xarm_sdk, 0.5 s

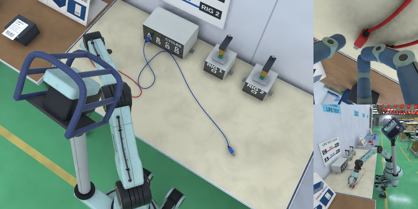R 437 610 33, 22 48 -85, -97 17 -15, 17, tips 0 -38 147, 4 0 141, -8 1 145. Base. Camera -175 -239 1355, 37 26 -89, 56 -83 -2
arm.set_servo_cartesian([436.7, 610.1, 32.8, -169.7, 30.6, -94.5])
arm.set_gripper_position(100)
arm.move_thumb(0.0, -37.8, 147.0)
arm.move_index(3.6, -0.4, 141.1)
arm.move_middle(-7.6, 1.2, 144.7)
base.move(0.0, 0.0, 0.0)

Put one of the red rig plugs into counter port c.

arm.set_servo_cartesian([435.2, 611.1, 9.7, -169.7, 30.6, -94.5])
arm.set_gripper_position(95)
arm.move_thumb(0.0, -37.9, 147.0)
arm.move_index(-10.1, -3.7, 132.7)
arm.move_middle(-1.0, 0.0, 141.7)
